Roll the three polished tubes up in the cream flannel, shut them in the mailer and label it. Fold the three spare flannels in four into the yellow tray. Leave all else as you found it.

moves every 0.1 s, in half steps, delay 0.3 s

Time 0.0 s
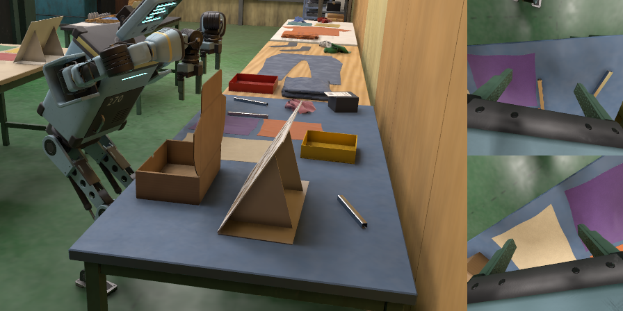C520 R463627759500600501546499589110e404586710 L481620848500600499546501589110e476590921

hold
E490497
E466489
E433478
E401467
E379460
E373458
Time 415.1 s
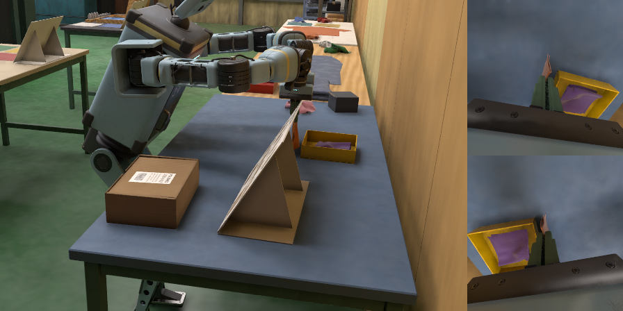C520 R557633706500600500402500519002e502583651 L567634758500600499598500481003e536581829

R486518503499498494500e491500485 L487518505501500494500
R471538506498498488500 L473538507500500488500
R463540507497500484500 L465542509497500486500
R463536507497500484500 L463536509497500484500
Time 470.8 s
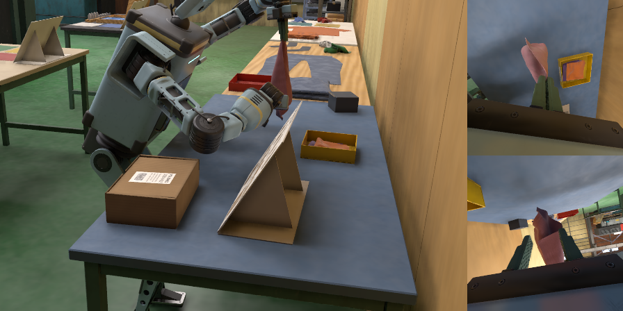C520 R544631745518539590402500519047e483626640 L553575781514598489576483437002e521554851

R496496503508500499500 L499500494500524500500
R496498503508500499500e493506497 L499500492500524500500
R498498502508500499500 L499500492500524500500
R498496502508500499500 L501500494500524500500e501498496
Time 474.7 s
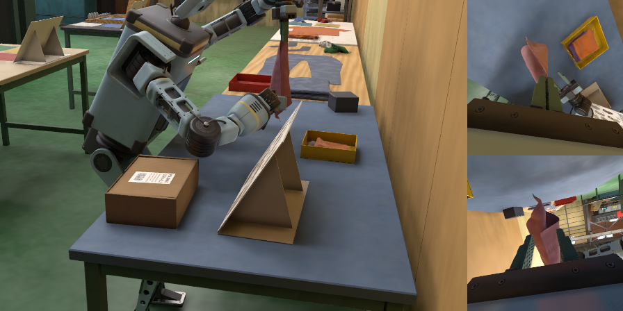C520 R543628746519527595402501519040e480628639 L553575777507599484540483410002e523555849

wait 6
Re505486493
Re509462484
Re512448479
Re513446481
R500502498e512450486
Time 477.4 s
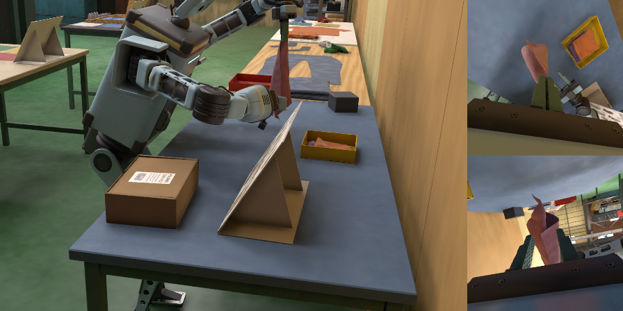C520 R543627747519526595402501519035e487601633 L553574777507599484537483409002e523555849

R502490510502500500500 L503492504500516500500
R502488510 L503490504500516500500e497490496
R502490510e503506506 L505490503500516500500e495488497
R502490510e503504506 L502490502500516500500e495488497
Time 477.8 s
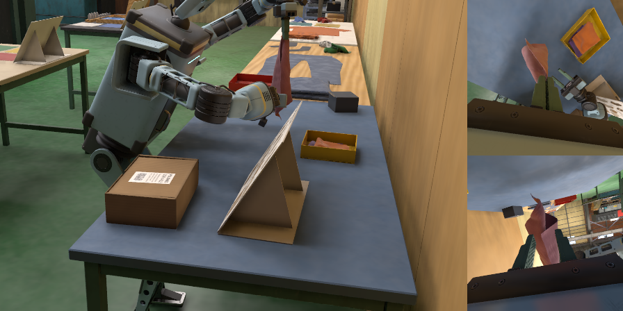C520 R543625749518526595402501519035e488601634 L554572778505598483525483405002e523555848

R501492508e505498505 L502492502500516500500e495490497
R501490508e507494505 L505492503500516500500e497492496
R500490510502500500500e507494507 L505492503500516500500
R502490510 L503490504500516500500
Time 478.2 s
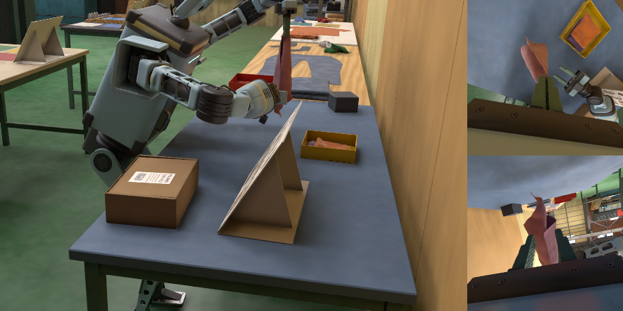C520 R544623751519526595402501519035e489602636 L554570779503599483513483402002e522553848

R502492510 L503490504500516500500
R502490510 L505492503500516500500
R502490510 L505492503500516500500e497492496
R501490508500500502500 L503490504500516500500e493486497
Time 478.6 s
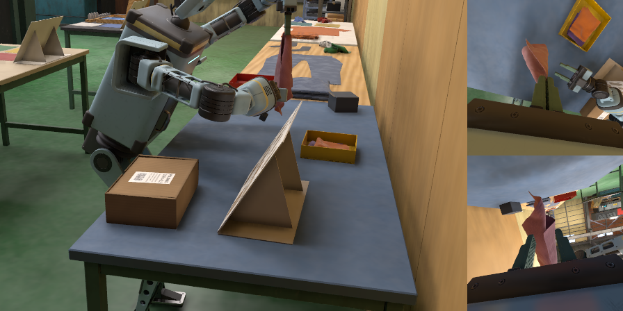C520 R544621753519525595402501519035e491600637 L555568780500599483501483402002e522552847

R501492508 L503490504500514500500e493486497
R501496506 L500496502500510500500
R500498502
hold
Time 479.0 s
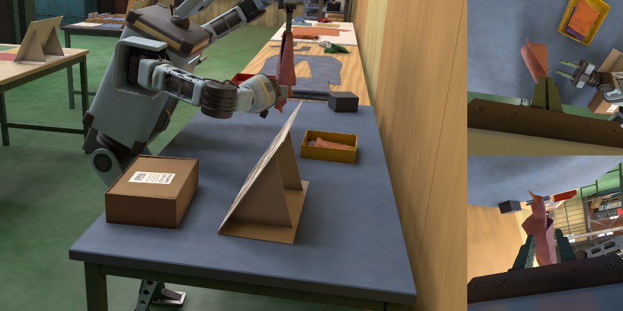C520 R544618755518525595402500519035e492598638 L556566781498598483489483402002e521550846

hold
hold
hold
hold
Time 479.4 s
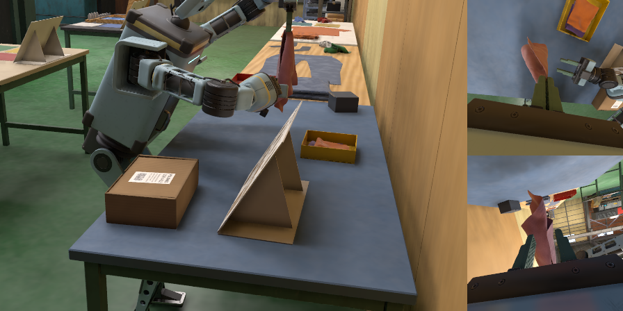C520 R544618756518525595402500519035e492598638 L556566781498598483486483403002e521550846

hold
hold
hold
hold
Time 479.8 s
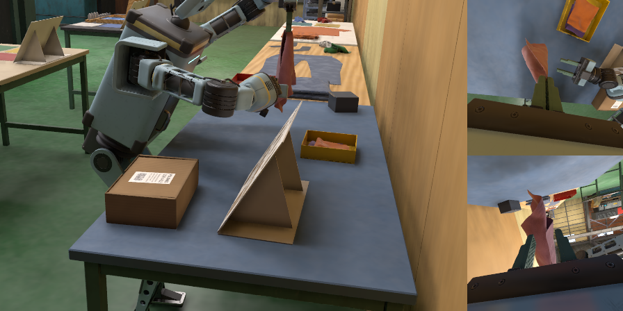C520 R544618756518525595402500519035e492598638 L556566781498598483486483403002e521550846

hold
hold
hold
hold
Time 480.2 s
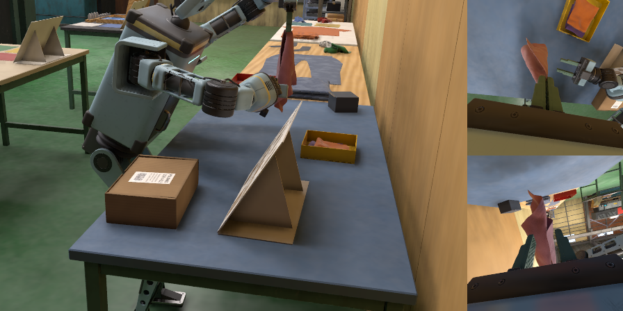C520 R544618756518525595402500519035e492598638 L556566781498598483486483403002e521550846

hold
hold
hold
hold
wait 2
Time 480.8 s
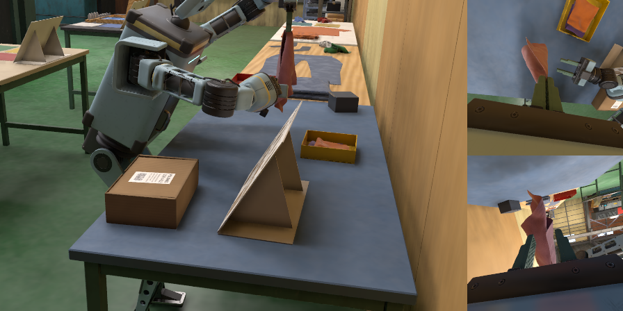C520 R544618756518525595402500519035e492598638 L556566781498598483486483403002e521550846

hold
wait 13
R503498514504496499500
R505494526504492499497
R506494529504492499500
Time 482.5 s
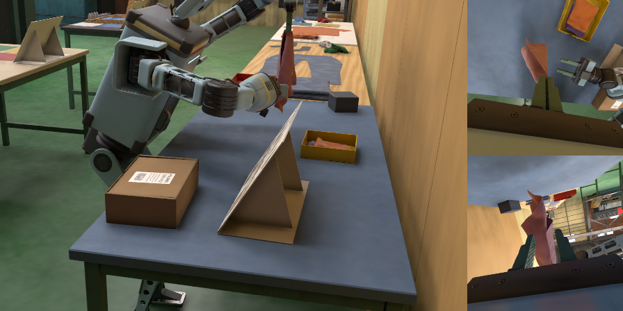C520 R544618756518525595402500519035e492598638 L556566781498598483486483403002e521550846

R506494529504492499500
R504494530506492499500
R504494530506492499500
R506496529504492499500
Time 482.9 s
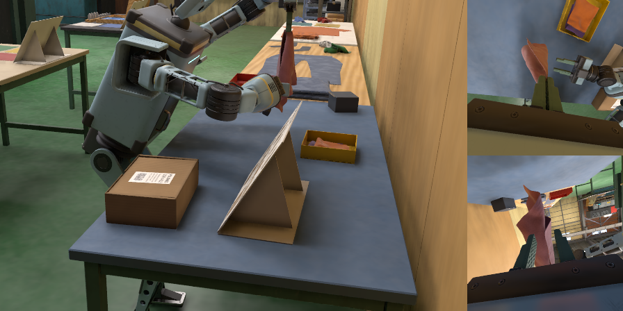C520 R545617762513521597401500513032e496603644 L556566781498598483486483402002e521550846

R505494528504494499497
R503496516502496500497
hold
hold
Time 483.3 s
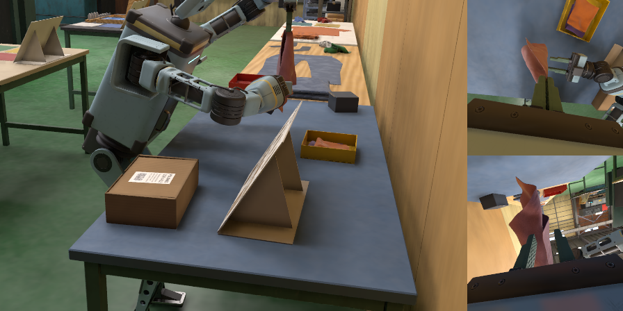C520 R546616768507518598400500507031e499607650 L556566781498598483486483402002e521550846

hold
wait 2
R500502508500496500500
R497502517500490500497
R497502519500488500500
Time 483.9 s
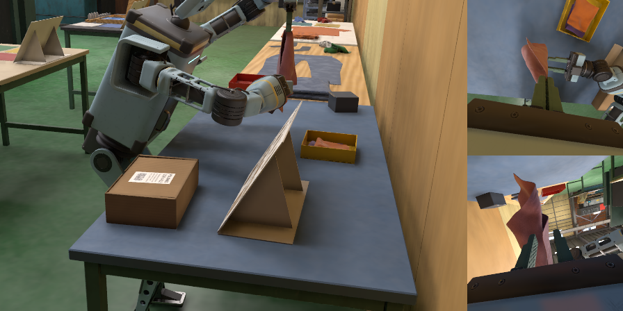C520 R546615769506518598400500506029e500607650 L556566781498598483486483403002e521550846

R497500519500488500500
R497500519500488500500
R497502517500488500500
hold
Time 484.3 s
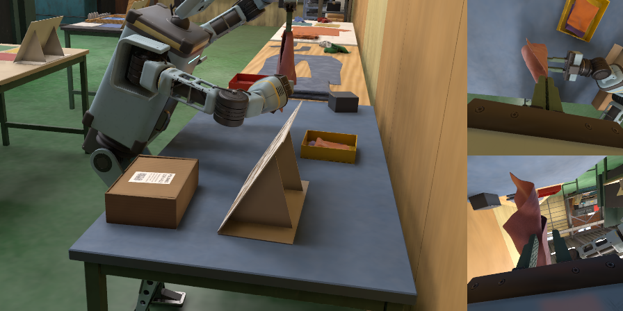C520 R546616772499518598400500499026e502609655 L556566781498598483486483403002e521550846

hold
hold
R500500500
hold
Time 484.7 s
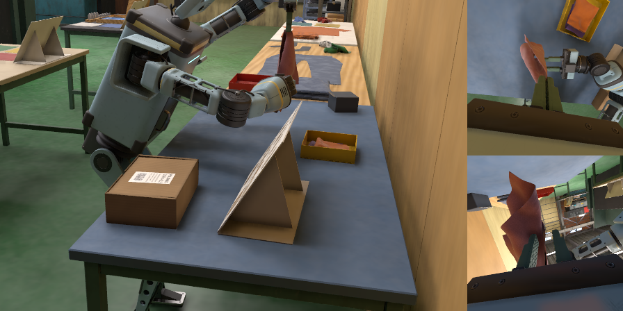C520 R545616775493517598400500493026e503610659 L556566781498598483486483403002e521550846

hold
hold
hold
hold
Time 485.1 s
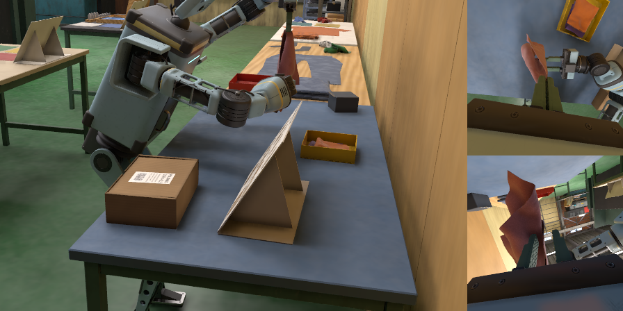C520 R545616775493517598400500493026e503610659 L556566781498598483486483403002e521550846

hold
hold
hold
hold
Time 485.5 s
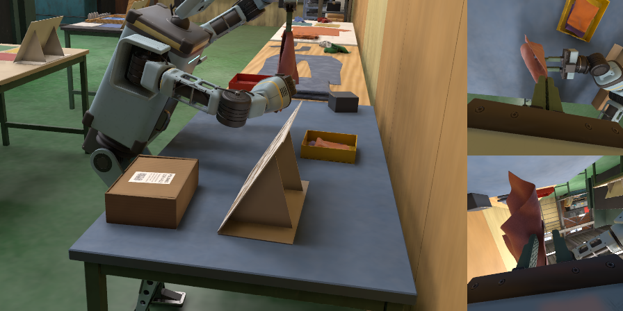C520 R545616775493517598400500493026e503610659 L556566781498598483486483403002e521550846

hold
hold
hold
hold
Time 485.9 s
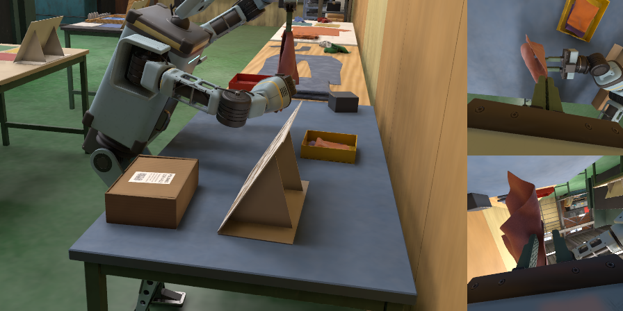C520 R545616775493517598400500493026e503610659 L556566781498598483486483403002e521550846

R500500502500500500492
R500500502500500500484
R500500502
R500500502500500500490
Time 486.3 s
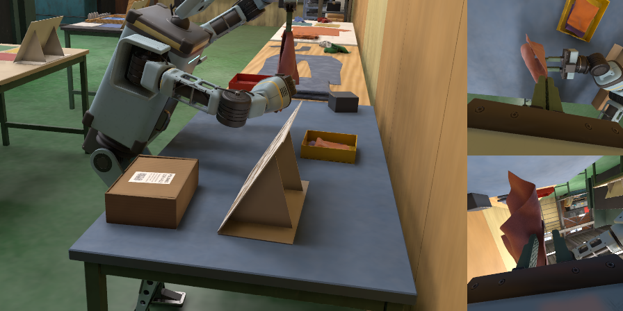C520 R545616775493517598400500493022e503610659 L556566781498598483486483403002e521550846

hold
hold
hold
hold
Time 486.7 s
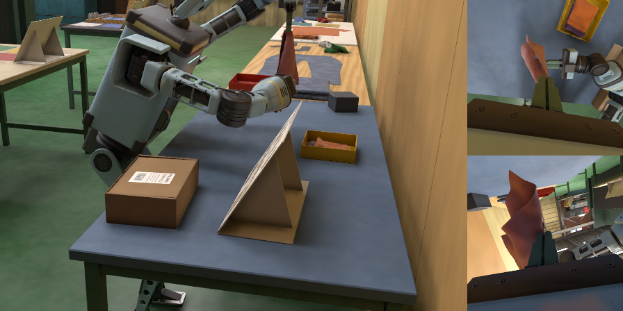C520 R546616775493517598400500493002e503610659 L556566781498598483486483403002e521550846

hold
hold
hold
hold
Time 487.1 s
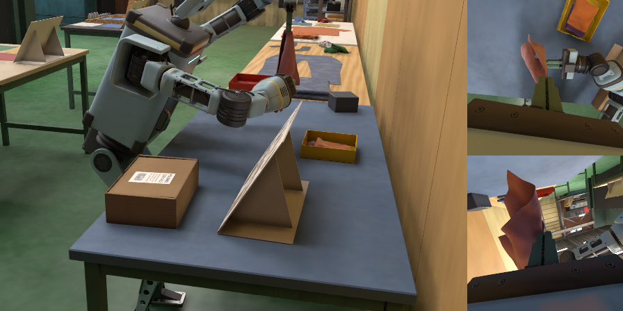C520 R545616775493517598400500493002e503610659 L556566781498598483486483403002e521550846

hold
hold
hold
R500500498498500500500 L500500500500498500500
R499496482492502500500 L500502500500490502500
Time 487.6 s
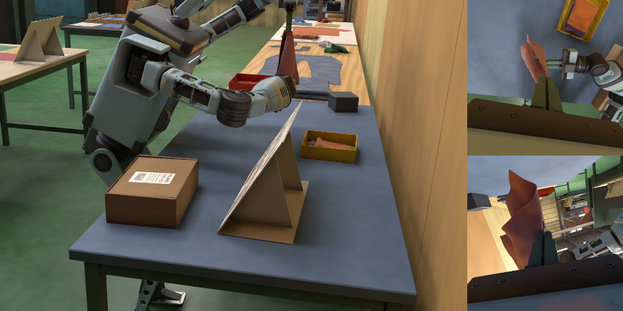C520 R545616775493517598400500493002e503610659 L556566781498598483486483403002e521550846

R498492466486504501500 L500504498499482504500
R496490458482506501500 L499506496497480507500
R496492458482506499500 L500508498497480507500
R499492460482504499500 L500508498499478504500
R499492462482504499500 L500508498499478504500
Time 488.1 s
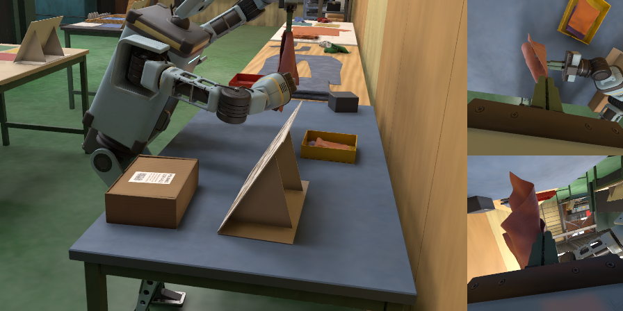C520 R545615770495525597400499495002e502603653 L556567780497598482496482402002e521550846

R497490462482504499500 L499508496497478507500
R497490462482506499500 L499510496497478507500
R499492462482506501500e486448480 L499510496499478504500e495498507
R499492464482504501500 L499510494499478504500e495498507
